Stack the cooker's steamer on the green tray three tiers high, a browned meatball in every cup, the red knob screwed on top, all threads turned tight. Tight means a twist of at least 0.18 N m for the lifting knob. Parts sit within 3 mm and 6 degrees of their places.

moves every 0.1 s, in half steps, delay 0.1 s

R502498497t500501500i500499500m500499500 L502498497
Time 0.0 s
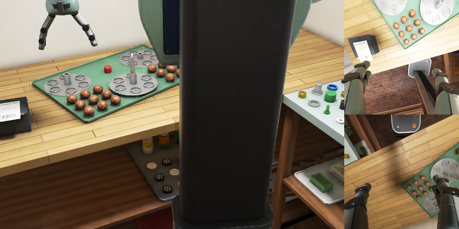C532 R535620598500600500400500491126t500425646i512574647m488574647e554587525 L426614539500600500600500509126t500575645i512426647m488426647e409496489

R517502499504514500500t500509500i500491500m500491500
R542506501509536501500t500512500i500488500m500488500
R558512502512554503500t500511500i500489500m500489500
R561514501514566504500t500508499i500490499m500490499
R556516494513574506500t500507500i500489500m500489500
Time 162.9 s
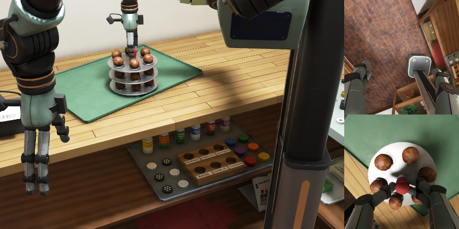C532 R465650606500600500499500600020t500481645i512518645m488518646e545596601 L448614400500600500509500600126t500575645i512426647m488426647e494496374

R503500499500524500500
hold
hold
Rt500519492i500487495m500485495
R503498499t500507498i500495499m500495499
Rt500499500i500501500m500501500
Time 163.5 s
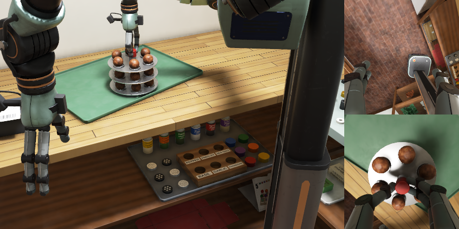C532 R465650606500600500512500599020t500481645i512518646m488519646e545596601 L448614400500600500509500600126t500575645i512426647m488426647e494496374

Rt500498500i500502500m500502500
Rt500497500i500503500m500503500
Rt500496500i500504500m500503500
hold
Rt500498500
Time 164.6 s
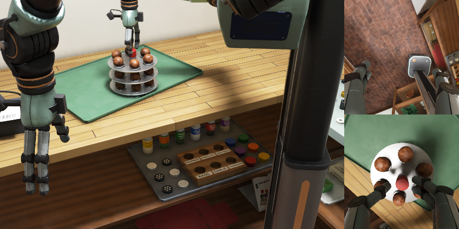C532 R465645606500600500513500599048t500467645i512531646m488532647e545593604 L448614400500600500509500600126t500575645i512426647m488426647e494496374

R503410499
R503424499
R503454499
R502478501
hold
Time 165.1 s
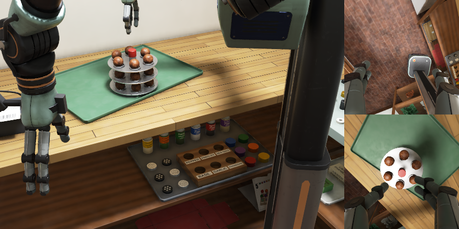C532 R465625606500600500513500599054t500464645i512535646m488535646e544581612 L448614400500600500509500600126t500575645i512426647m488426647e494496374

R503498499
hold
hold
hold
hold
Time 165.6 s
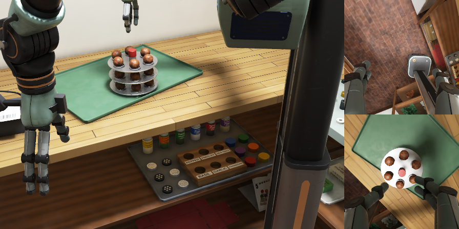C532 R465625606500600500513500599054t500464645i512535646m488535646e544581612 L448614400500600500509500600126t500575645i512426647m488426647e494496374

hold
hold
hold
hold
hold
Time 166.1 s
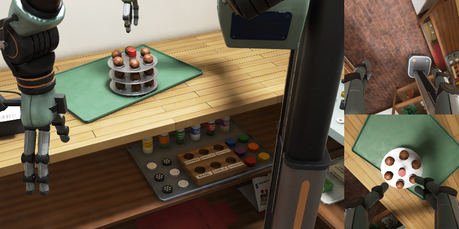C532 R465625606500600500513500599054t500464645i512535646m488535646e544581612 L448614400500600500509500600126t500575645i512426647m488426647e494496374

done
